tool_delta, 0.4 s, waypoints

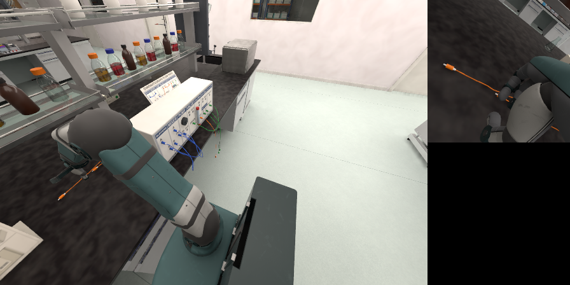R -606 579 349, -12 99 -7, -85 -6 53, 12, tips 17 28 107, 17 66 108, 6 43 74. Base. Head -66 46. Camera 1559, 0 72 70, 100 0 0

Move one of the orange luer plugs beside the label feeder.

R575607604508488474501t500499500i500500500m500500500 B500500500 E501500
